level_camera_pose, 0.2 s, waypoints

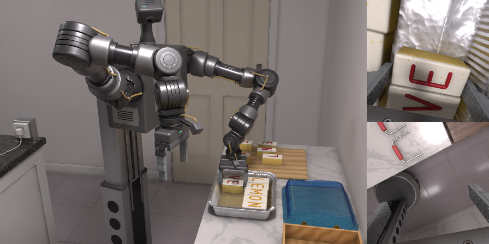R -43 513 1016, 0 100 0, -45 0 -89, 110. L 190 891 1594, 0 100 0, -98 0 22, 96. Base. Camera 932, -1 35 94, 100 3 0
R489628504500600500455500411110 L547723649500600500402500522096 B500500500

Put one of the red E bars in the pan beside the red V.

L548719649500600500402500522096
